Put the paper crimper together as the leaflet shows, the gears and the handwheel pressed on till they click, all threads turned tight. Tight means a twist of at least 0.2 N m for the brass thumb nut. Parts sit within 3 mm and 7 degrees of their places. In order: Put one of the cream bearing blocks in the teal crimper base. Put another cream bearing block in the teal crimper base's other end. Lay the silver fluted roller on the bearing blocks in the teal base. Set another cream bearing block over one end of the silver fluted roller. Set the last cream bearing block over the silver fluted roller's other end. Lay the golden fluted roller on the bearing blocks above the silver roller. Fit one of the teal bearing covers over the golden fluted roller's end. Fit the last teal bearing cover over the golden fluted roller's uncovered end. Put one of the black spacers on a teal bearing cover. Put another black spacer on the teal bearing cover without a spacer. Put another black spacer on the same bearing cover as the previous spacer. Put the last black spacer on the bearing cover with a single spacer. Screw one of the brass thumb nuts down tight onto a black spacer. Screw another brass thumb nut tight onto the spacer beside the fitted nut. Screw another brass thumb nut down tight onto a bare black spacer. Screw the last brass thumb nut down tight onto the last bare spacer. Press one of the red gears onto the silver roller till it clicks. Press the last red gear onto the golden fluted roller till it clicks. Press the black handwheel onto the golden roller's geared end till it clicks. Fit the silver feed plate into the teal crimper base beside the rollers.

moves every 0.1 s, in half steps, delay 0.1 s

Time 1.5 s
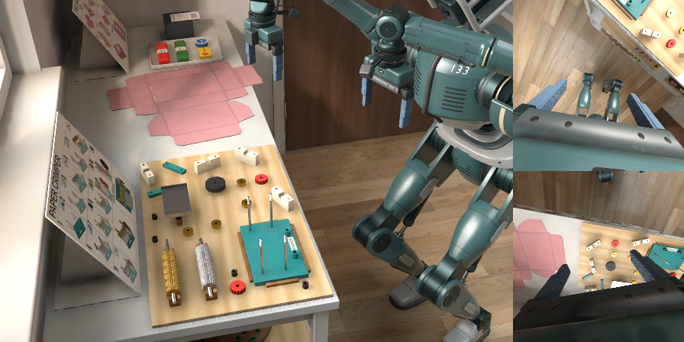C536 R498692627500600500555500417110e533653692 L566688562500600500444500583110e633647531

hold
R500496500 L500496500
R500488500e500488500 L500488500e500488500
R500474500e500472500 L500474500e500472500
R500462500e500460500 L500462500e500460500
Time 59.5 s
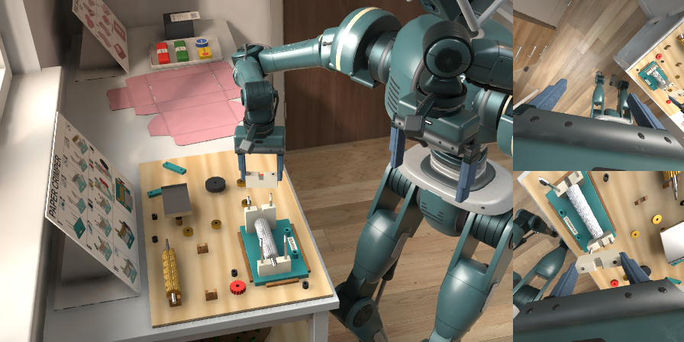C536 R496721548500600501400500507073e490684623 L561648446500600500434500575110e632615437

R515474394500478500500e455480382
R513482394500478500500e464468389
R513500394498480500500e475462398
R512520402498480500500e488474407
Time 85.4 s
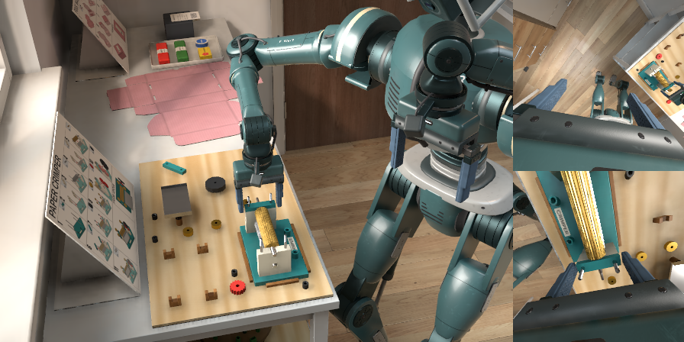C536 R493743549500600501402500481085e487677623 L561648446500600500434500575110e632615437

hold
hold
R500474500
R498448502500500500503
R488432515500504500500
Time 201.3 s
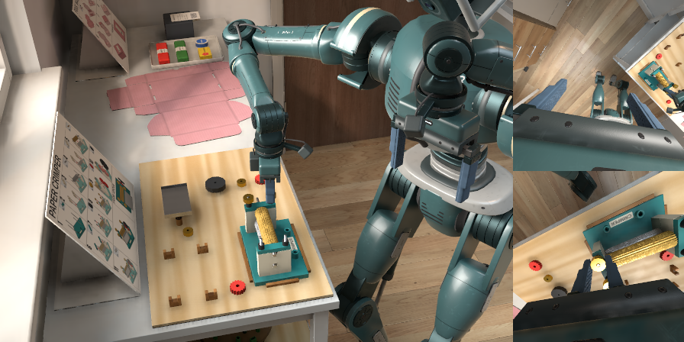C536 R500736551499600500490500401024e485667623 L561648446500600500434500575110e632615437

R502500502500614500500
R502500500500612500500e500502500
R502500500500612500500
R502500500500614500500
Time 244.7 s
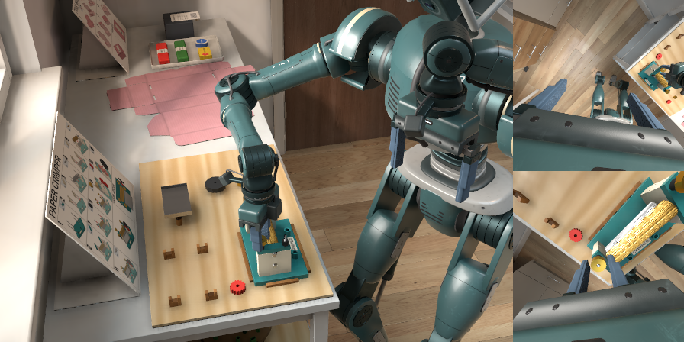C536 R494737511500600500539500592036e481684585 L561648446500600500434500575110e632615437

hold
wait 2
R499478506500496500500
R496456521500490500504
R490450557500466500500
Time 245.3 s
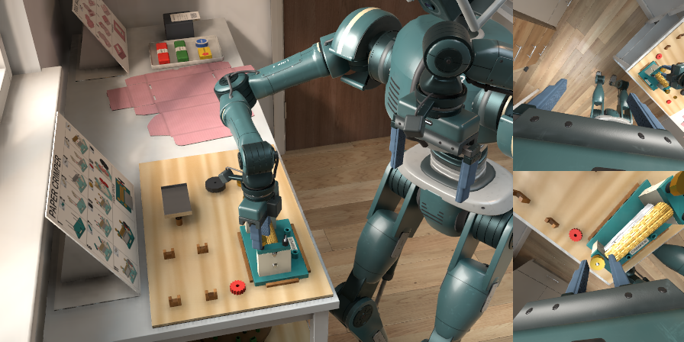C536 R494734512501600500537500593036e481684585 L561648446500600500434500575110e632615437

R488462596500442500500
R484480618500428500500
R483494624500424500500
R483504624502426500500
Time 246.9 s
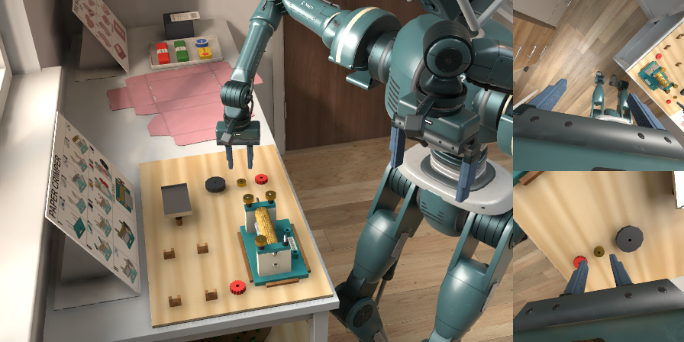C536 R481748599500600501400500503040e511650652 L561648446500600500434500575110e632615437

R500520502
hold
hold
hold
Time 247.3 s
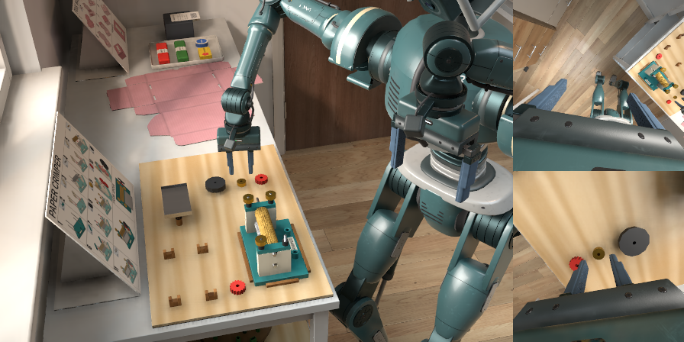C536 R481752600500600501400500499040e509651651 L561648446500600500434500575110e632615437

hold
hold
hold
R500500498
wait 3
R500520500
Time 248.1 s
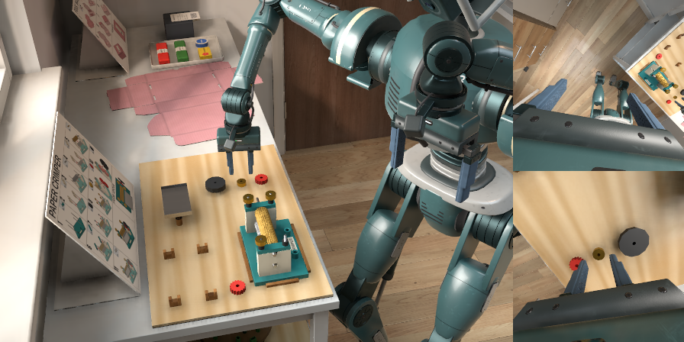C536 R481752599500600501400500499040e509651651 L561648446500600500434500575110e632615437

R498540500500502500500
R498546500
R500540500
R500524500
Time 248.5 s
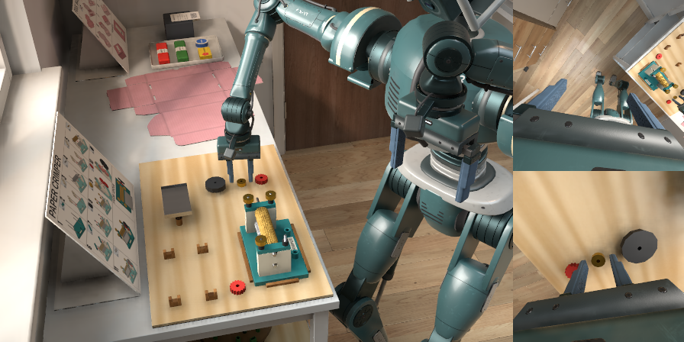C536 R480760599500600501400500499040e506654649 L561648446500600500434500575110e632615437

R500512500
hold
hold
R502500500500500500473
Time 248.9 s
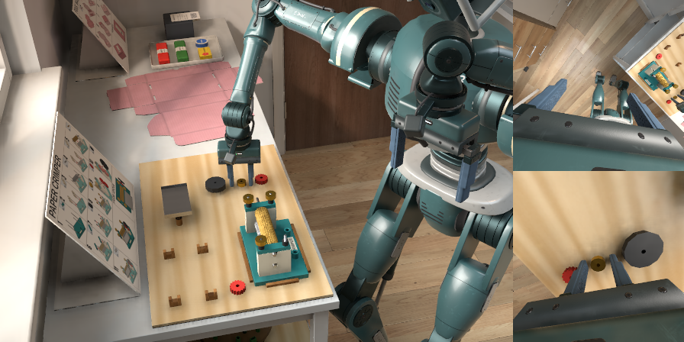C536 R480762599500600501400500500040e505656648 L561648446500600500434500575110e632615437

hold
hold
hold
hold
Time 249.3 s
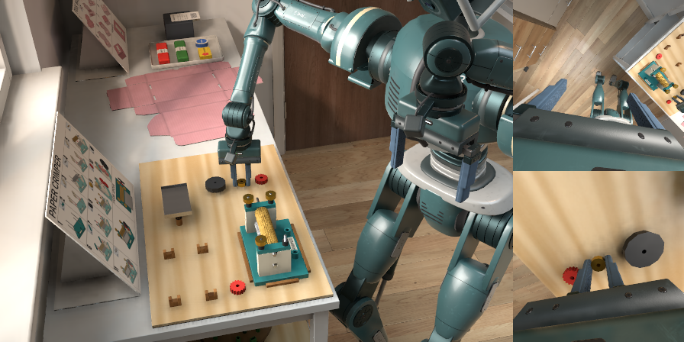C536 R481762599500600501400500500024e505656648 L561648446500600500434500575110e632615437

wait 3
R500470498500492500500
R501440494500480500500
R506414477500458500500
R512406459500438500500
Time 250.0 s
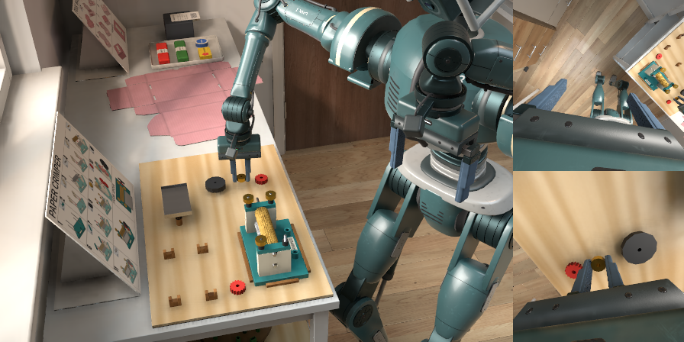C536 R481756599500600501400500493024e507653650 L561648446500600500434500575110e632615437

R517412436500426500500
R523424417500422500500
R528442405502422498500
R529456396502424498500
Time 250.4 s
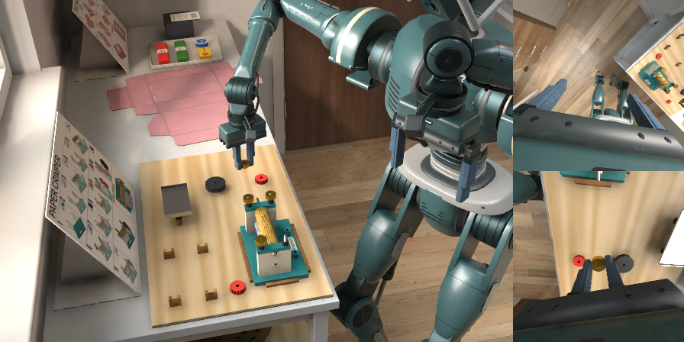C536 R484738586499600501416500446024e508651650 L561648446500600500434500575110e632615437

R531468390500424500500
R533478388498422500500
R534484388500424500500e430562407
R534488386500424500500e432554390
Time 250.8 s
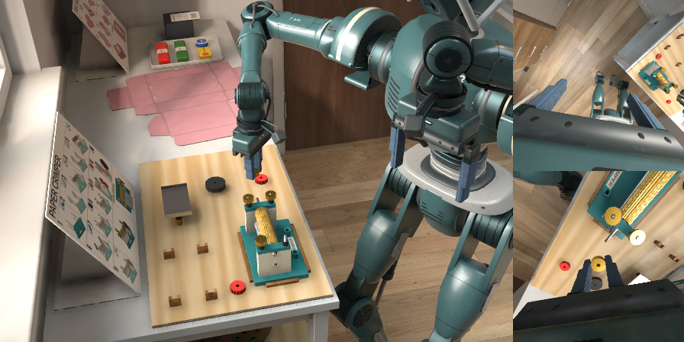C536 R491730564499600501458500409024e495664638 L561648446500600500434500575110e632615437

R532490386500424500500
R533494388500424500500
R534494386498424500500
R534496388498426500500
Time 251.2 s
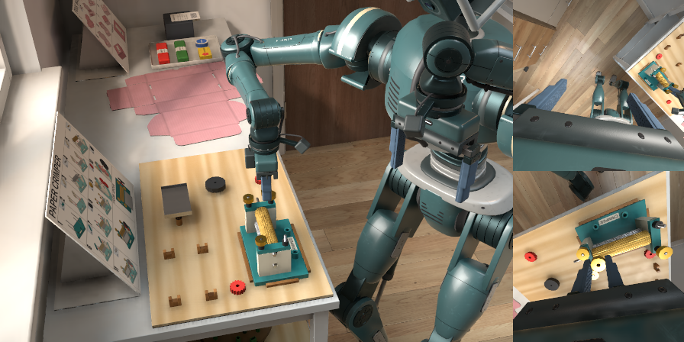C536 R498728540499600501513501401024e483675613 L561648446500600500434500575110e632615437

R531500396498430500500
R530506406500436500500
R521512433500460500500
R512516463
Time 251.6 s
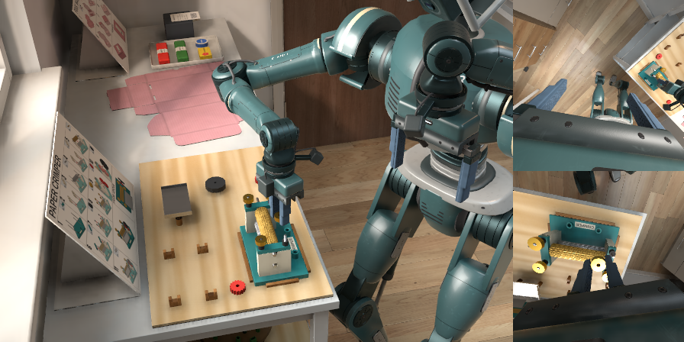C536 R505728518499600500560501420024e480679588 L561648446500600500434500575110e632615437

R505512485498498498500
hold
R498500500
hold
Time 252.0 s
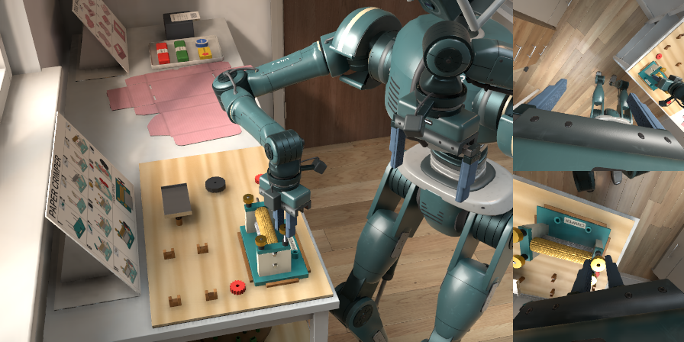C536 R507731513500600500566500425024e480681583 L561648446500600500434500575110e632615437

hold
R500502500
R500508500
R500512500
R500512500
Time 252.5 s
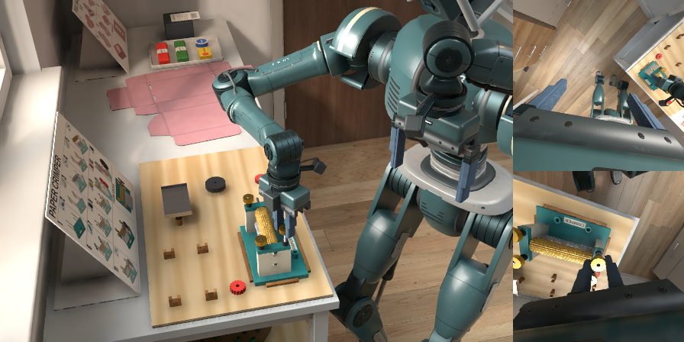C536 R507731513500600500566500424024e480681583 L561648446500600500434500575110e632615437

R500510500
R500510500
R500512500
R500512500
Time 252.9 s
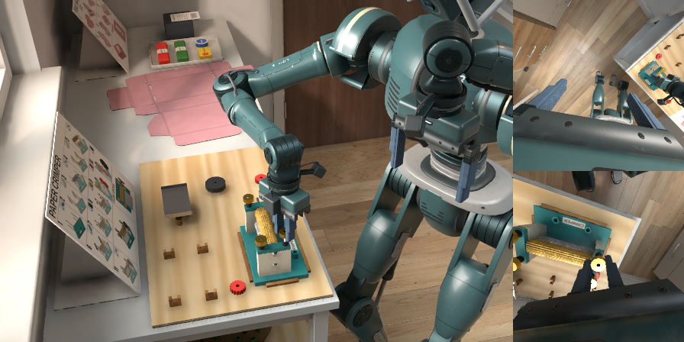C536 R507734513500600500566500425024e481682583 L561648446500600500434500575110e632615437

hold
hold
hold
R498500500500544500500
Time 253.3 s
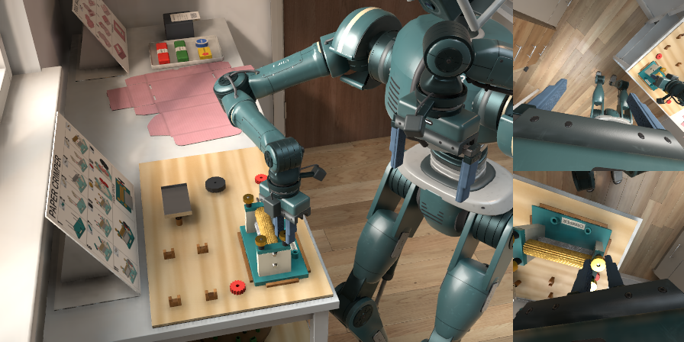C536 R507735513500600500566500425024e481683584 L561648446500600500434500575110e632615437

R498500500500588500500
R498500500500606500500
R498500500500608500500
R498500500500608500500
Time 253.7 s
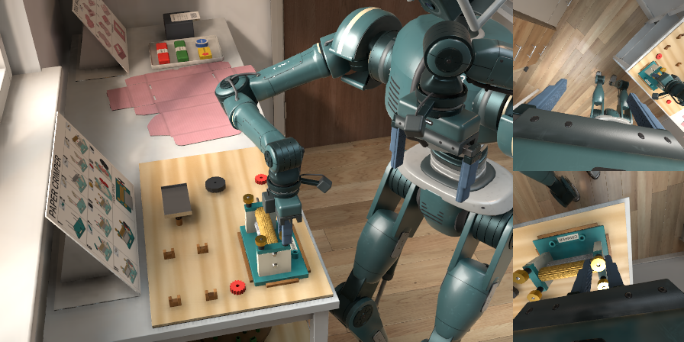C536 R507735513500600500512500401024e482685584 L561648446500600500434500575110e632615437

R498500500500608500500
R498500500500608500500
R498500502500608500500
R498500500500608500500
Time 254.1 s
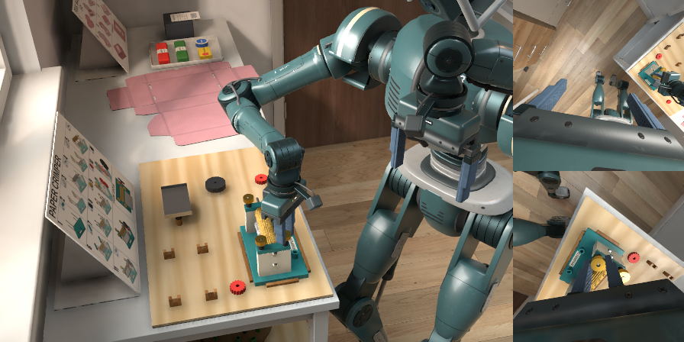C536 R507735513500600500437500422024e483689584 L561648446500600500434500575110e632615437

R500500500502608500500
R500500500500610500500
R500500500500610500500e502502500
R500500500500608500500
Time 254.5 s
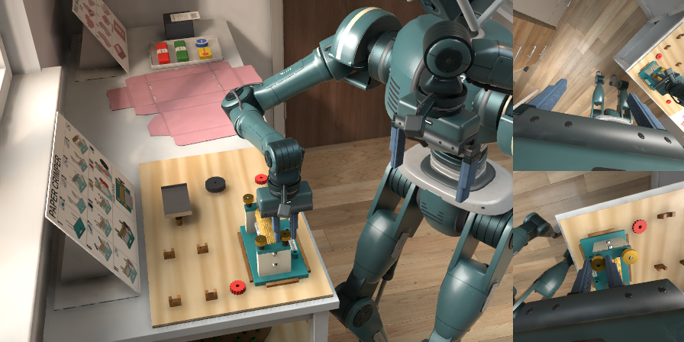C536 R507735513500600501401500490024e485693584 L561648446500600500434500575110e632615437

R500500500500608500500e498496500
R500500500500608500500e498498500
R500500500500608500500
R500500500500608500500e500500500
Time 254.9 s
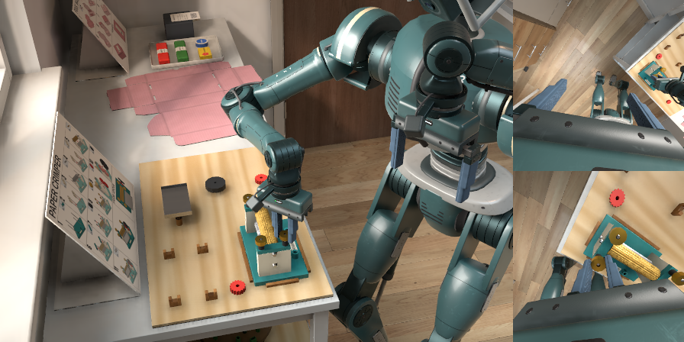C536 R507735513500600501422500563024e485692584 L561648446500600500434500575110e632615437

R500500500500610500500
R500500500500610500500e502502502
R498500500500608500500e498496502
R498500500500606500500
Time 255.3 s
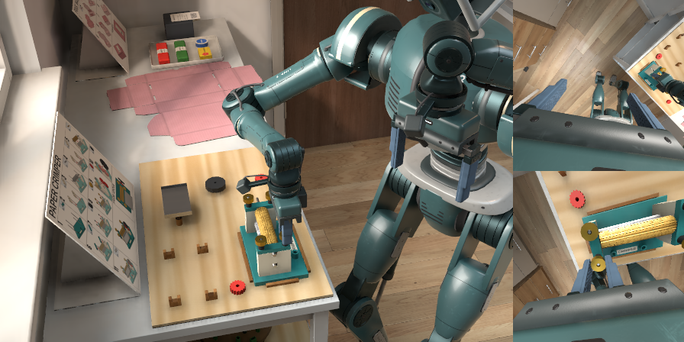C536 R507735513500600500491500600024e486693584 L561648446500600500434500575110e632615437

R498500500500608500500
R498500500500610500500
R498500500500602500500
R498500500500566500500
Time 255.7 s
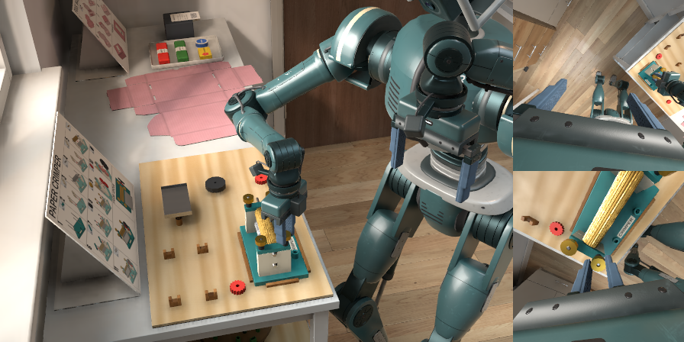C536 R507736513500600500564500577024e487696584 L561648446500600500434500575110e632615437

hold
hold
R498500500500500500500
R498500500500500500510
R498500500500500500508
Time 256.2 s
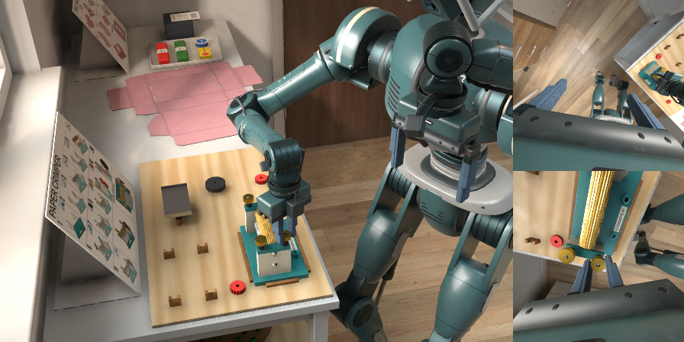C536 R507736513500600500578500563024e488698584 L561648446500600500434500575110e632615437

R500500500500492500500
R502500500500454500500
R504500500500412498500
R502500500500392498500
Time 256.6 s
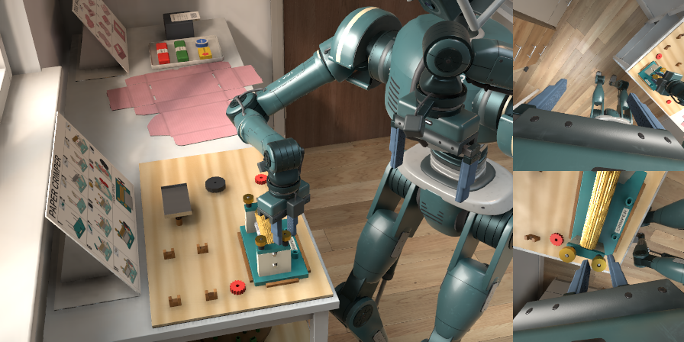C536 R507736513500600500569500572032e487697584 L561648446500600500434500575110e632615437

R500502502500392500500
R500500502498390500500
R500500502500388500500
R500500500500390500500
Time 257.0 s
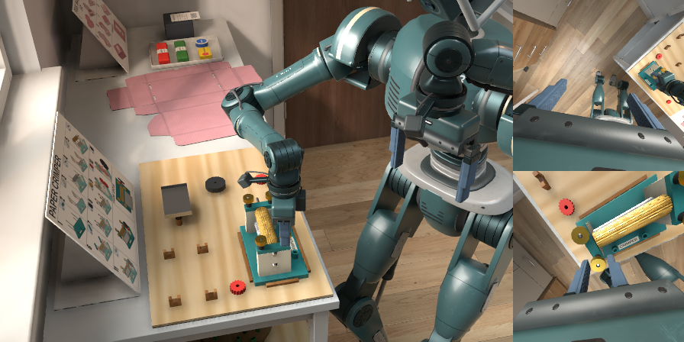C536 R507736513501600500497500600032e485692584 L561648446500600500434500575110e632615437

R500500500500390500500
R498500502500390500500
R498498502500390500500
R500500500500390498500
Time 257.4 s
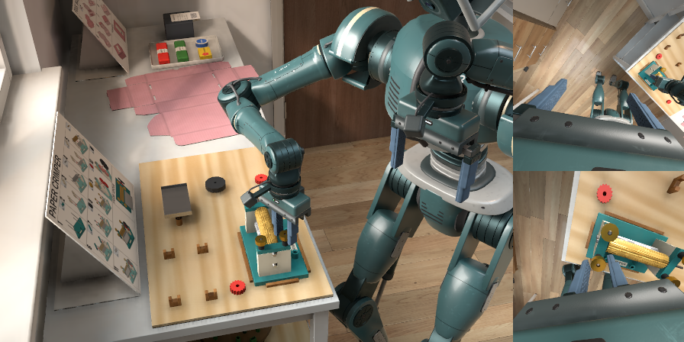C536 R507736514500600501426499567032e483688584 L561648446500600500434500575110e632615437

R500500500500390500500
R498500500500390500500
R500500500500390500500e492476499
R498500500500388498500
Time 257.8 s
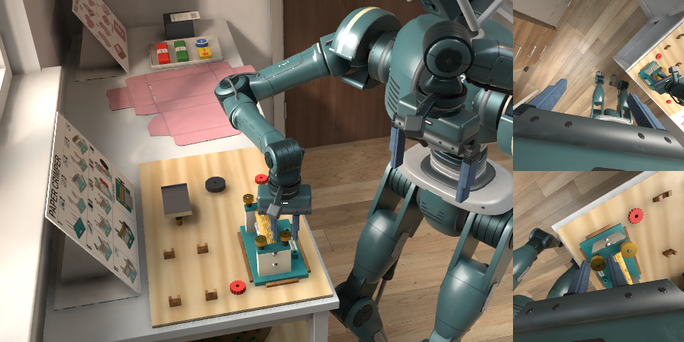C536 R507736514500600501400500493032e481684583 L561648446500600500434500575110e632615437

R498498498500388498500
R498500498500390500500
R500500500498390500500
R500500500500388500500
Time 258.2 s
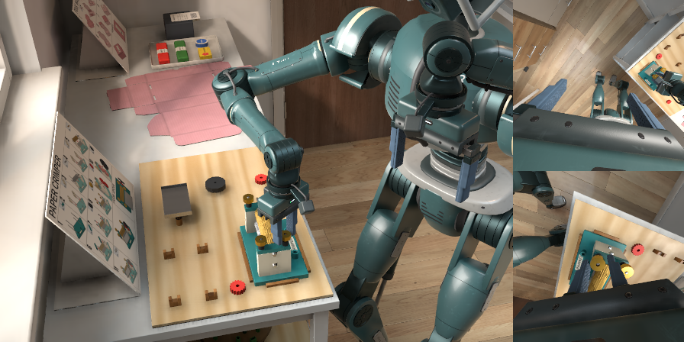C536 R507736513499600501436500424032e480680583 L561648446500600500434500575110e632615437

R500498500500388500500
R500500498500390500500
R500500498500390500500
R500500498500390500500
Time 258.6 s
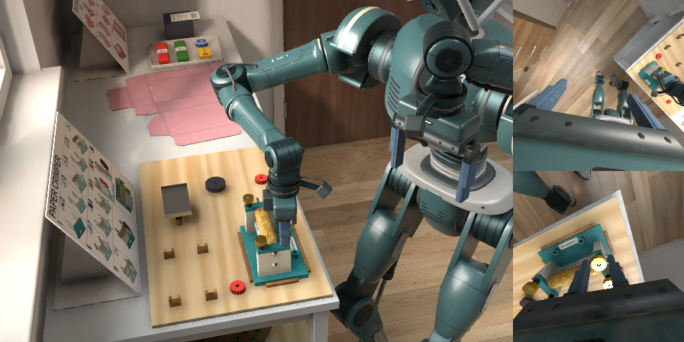C536 R507736514499600500511500401032e479677583 L561648446500600500434500575110e632615437

R502500500500390500500
R502500500500390500500
R500500498500398500500
R500500498500434500500
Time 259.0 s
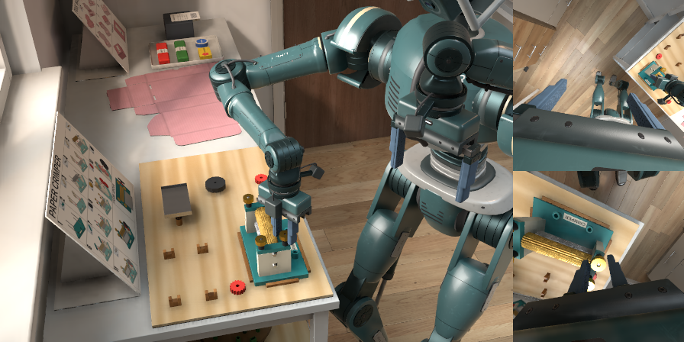C536 R507736513499600500579500439032e479674583 L561648446500600500434500575110e632615437

R500500500500474500500
hold
hold
R500500500500500500481
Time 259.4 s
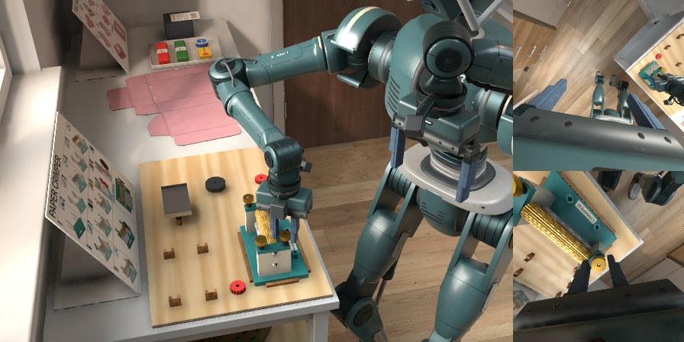C536 R507736513499600499594500465032e478673583 L561648446500600500434500575110e632615437

hold
hold
hold
R500500500500508500500
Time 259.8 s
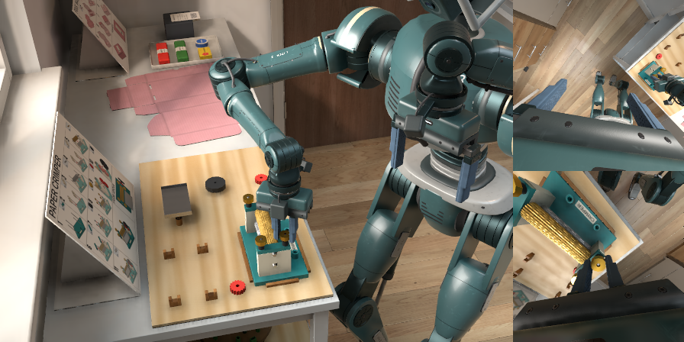C536 R507736513500600499594500465024e478673582 L561648446500600500434500575110e632615437

R498500500500546500500
R498500500500588500500
R498500500500610500500
R498500500500612500500
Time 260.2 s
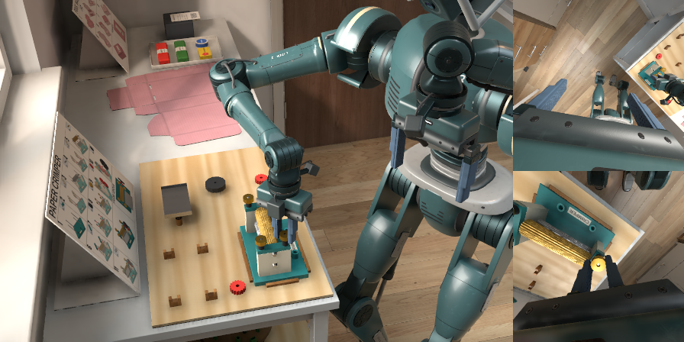C536 R507736513499600500578500437024e479674583 L561648446500600500434500575110e632615437

R498500502500614500500e502508500
R498500502500612500500
R498500502500614500500
R500500502500612500500
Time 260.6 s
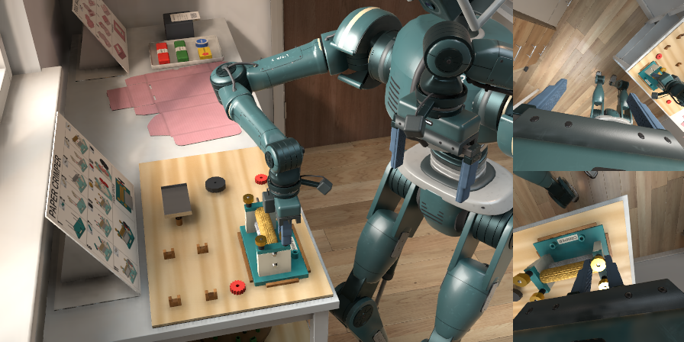C536 R507736513499600500507500400024e479677583 L561648446500600500434500575110e632615437

R500500502500612500500
R500500502500612500500
R500500502500612500500
R500500502500612500500
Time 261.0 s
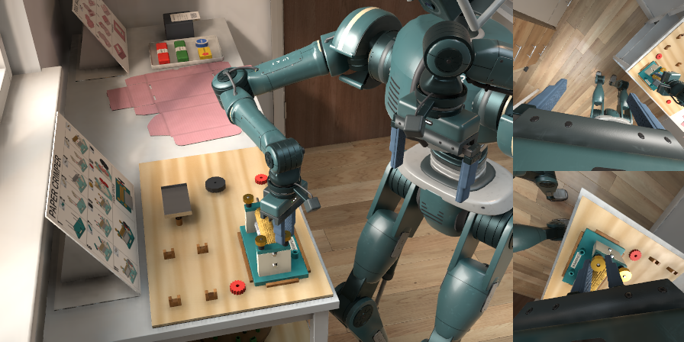C536 R507736513499600501432500427024e480680583 L561648446500600500434500575110e632615437

R500500502500612500500
R500500500500612500500
R500500500500612500500
R500500500500612500500
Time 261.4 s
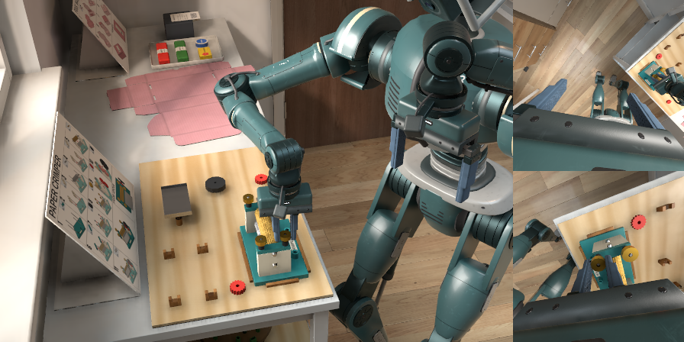C536 R507736514500600501400500500024e481684583 L561648446500600500434500575110e632615437

R500500500500614500500
R500500500500612500500e504512502
R500500500500612500500
R500500500500612500500
